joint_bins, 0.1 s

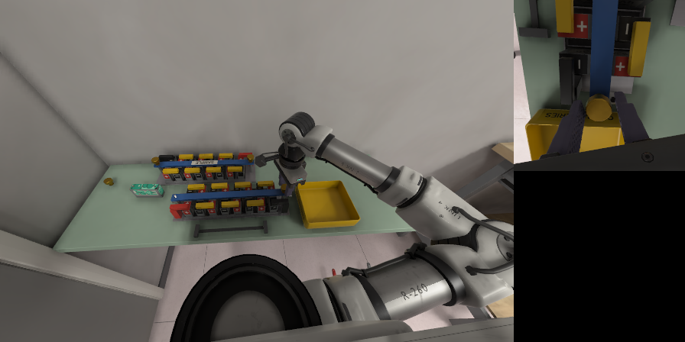R joints 88 94 -79 131 -79 96 -60, 569 -136 87, -1 0 -100, 97 24 -1, 36. Torso joints 604. Base. Head -6 48. Camera 248 -9 543, 66 -7 -75, -11 -99 0

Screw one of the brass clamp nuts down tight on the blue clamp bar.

128 125 129 128 127 131 91 83 128 128 128 128 128 128
